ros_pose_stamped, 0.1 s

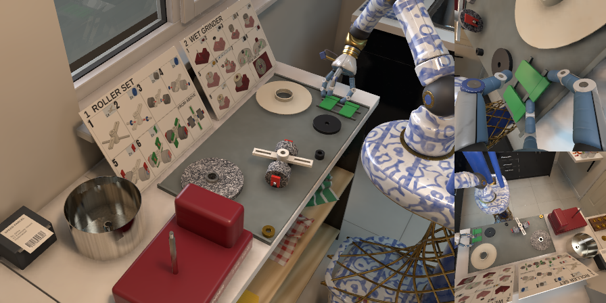R 427 -173 899, 0 71 -71, 0 -71 -71, 67, tips 0 -42 147, 36 21 147, -36 21 147. Base. Camera -32 1269 1961, 39 -63 -67, -84 -54 1
pose: {position: {x: 0.4273, y: -0.1731, z: 0.8992}, orientation: {x: -0.924, y: 0.002, z: -0.001, w: 0.382}}
gripper: {position: 0.0672}
thumb: {thumb_x: 0.0000, thumb_y: -0.0421, thumb_z: 0.1468}
index: {index_x: 0.0357, index_y: 0.0206, index_z: 0.1466}
middle: {middle_x: -0.0360, middle_y: 0.0207, middle_z: 0.1468}
base: {forward: 0.0000, left: 0.0000, turn_left: 0.000}

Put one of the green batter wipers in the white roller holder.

pose: {position: {x: 0.4273, y: -0.1731, z: 0.8993}, orientation: {x: -0.924, y: 0.002, z: -0.001, w: 0.382}}
gripper: {position: 0.0645}
thumb: {thumb_x: 0.0000, thumb_y: -0.0426, thumb_z: 0.1467}
index: {index_x: 0.0317, index_y: 0.0182, index_z: 0.1466}
middle: {middle_x: -0.0319, middle_y: 0.0181, middle_z: 0.1467}
base: {forward: 0.0000, left: 0.0001, turn_left: 0.000}
